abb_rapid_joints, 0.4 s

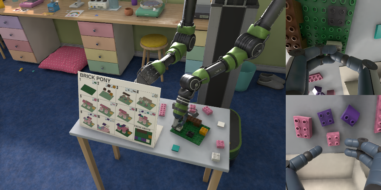R joints 18 1 92 -38 -82 -104, 448 -411 48, 1 0 -100, 4 100 0, 43, tips 0 -30 130, 12 29 131, -12 29 131. L joints -45 25 56 -22 -46 -144, 518 -179 32, 0 -1 -100, 94 -34 1, 0, tips 0 3 127, 12 -3 127, -12 -3 127. Torso joints 644. Base. Camera 1244 -96 848, -72 -26 -65, -30 95 -5
T_ROB_R: MoveAbsJ [18.0,1.1,91.8,-38.4,-81.9,-103.9], vmax, fine, tool0;
T_ROB_R: g_MoveTo 42.5;
T_ROB_R: Set_thumb [0.0,-30.4,129.6];
T_ROB_R: Set_index [11.5,29.2,130.5];
T_ROB_R: Set_middle [-11.5,29.2,130.7];
T_ROB_L: MoveAbsJ [-45.2,25.3,56.0,-22.3,-46.0,-143.8], vmax, fine, tool0;
T_ROB_L: g_MoveTo 0.0;
T_ROB_L: Set_thumb [0.0,2.9,126.5];
T_ROB_L: Set_index [11.5,-3.1,126.9];
T_ROB_L: Set_middle [-11.5,-2.5,127.1];
Set_torso [643.6];
Set_base [0.0,0.0,0.0];

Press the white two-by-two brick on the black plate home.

T_ROB_R: MoveAbsJ [18.0,0.9,92.3,-38.4,-82.1,-104.1], vmax, fine, tool0;
T_ROB_R: g_MoveTo 42.4;
T_ROB_R: Set_thumb [0.0,-30.0,129.9];
T_ROB_R: Set_index [11.5,29.3,130.5];
T_ROB_R: Set_middle [-11.5,29.1,130.5];
T_ROB_L: MoveAbsJ [-45.1,24.6,60.2,-21.0,-49.6,-145.8], vmax, fine, tool0;
T_ROB_L: Set_thumb [0.0,0.3,126.4];
T_ROB_L: Set_index [11.5,-1.7,128.3];
T_ROB_L: Set_middle [-11.5,-0.3,128.1];
Set_base [0.2,-0.1,0.0];
